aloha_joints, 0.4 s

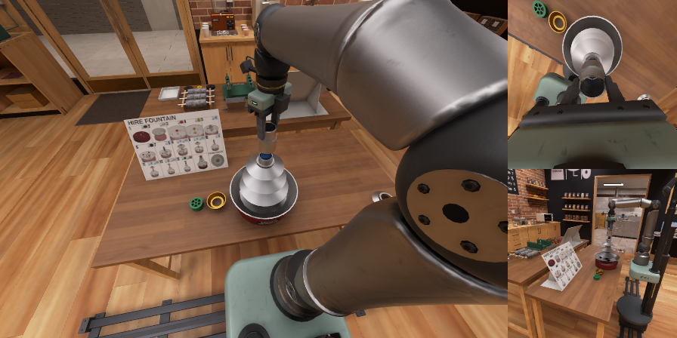R joints -13 -7 -7 104 -1 83 -31, 391 35 406, -1 0 -100, 61 -79 0, 46. Torso joints 444. Base. Camera 8 138 710, 63 -10 -77, -16 -99 0
[-0.231, -0.122, -0.114, 1.815, -0.018, 1.453, -0.538, 0.42, 0.444, 0.000, 0.000, 0.000]

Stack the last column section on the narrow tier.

[-0.228, -0.118, -0.113, 1.912, -0.018, 1.352, -0.538, 0.33, 0.444, 0.000, 0.000, 0.000]
